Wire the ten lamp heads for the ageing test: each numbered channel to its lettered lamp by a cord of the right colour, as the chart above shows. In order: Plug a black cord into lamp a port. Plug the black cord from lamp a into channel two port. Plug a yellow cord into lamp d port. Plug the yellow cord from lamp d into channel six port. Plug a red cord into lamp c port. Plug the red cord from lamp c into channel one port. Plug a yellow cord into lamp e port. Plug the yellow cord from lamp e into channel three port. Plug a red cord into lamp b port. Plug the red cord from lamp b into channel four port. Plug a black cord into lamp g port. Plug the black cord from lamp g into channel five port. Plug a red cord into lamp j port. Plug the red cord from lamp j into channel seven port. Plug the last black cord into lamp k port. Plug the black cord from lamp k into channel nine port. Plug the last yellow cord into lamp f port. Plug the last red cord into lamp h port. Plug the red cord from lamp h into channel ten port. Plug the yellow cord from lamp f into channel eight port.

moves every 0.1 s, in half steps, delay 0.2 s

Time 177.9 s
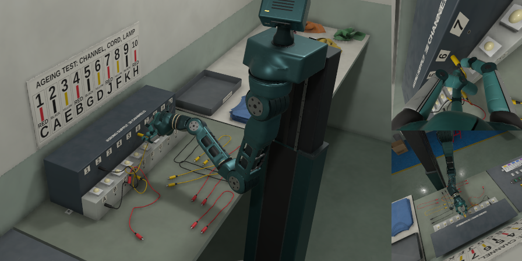C532 R457766666431564533558576472028t500530606i516509652m485509652e548766596

R539460512561502466500
R540462513566500462500
R537462511567500461500
R532460507567500461500
R530458503567498461500
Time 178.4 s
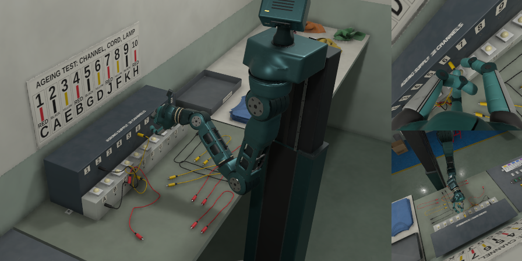C532 R467753670448558563577563505027t500530606i516509652m485509652e549766593

R527452498567498461500
R522450491567498461500
R515450484567496458500
R508450479567494458500
R502450474565494457500
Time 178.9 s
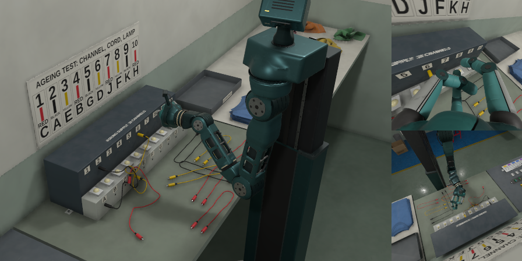C532 R474742670462531587592525531027t500530607i516509652m485509652e552767590

R493452470564494458500
R488454463564492458500
R480460457563490457500
R476462452564490455500
R470468447564488455500
